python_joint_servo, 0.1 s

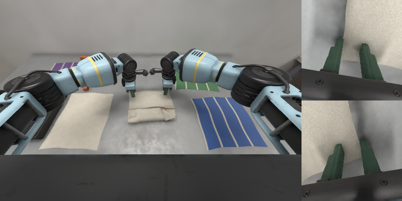R joints 106 14 -97 63 85 -77 -38, 601 -90 813, 0 0 -100, 100 -3 0, 27. L joints 102 18 -90 70 79 -82 -32, 586 107 813, 0 0 -100, -100 -10 0, 28. Torso joints 416. Base. Head 0 55. Camera 181 0 1312, 57 0 -82, 0 -100 0
right.servo_j([1.848, 0.237, -1.689, 1.095, 1.492, -1.351, -0.663])
right.gripper.move(0.027)
left.servo_j([1.779, 0.320, -1.569, 1.217, 1.381, -1.425, -0.560])
left.gripper.move(0.028)
torso.move(0.416)
base.move(0.000, 0.000, 0.000)
head.move(-0.001, 0.960)

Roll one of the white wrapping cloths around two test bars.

right.servo_j([1.841, 0.232, -1.689, 1.082, 1.490, -1.346, -0.670])
left.servo_j([1.773, 0.315, -1.570, 1.206, 1.378, -1.420, -0.566])
head.move(0.000, 0.959)
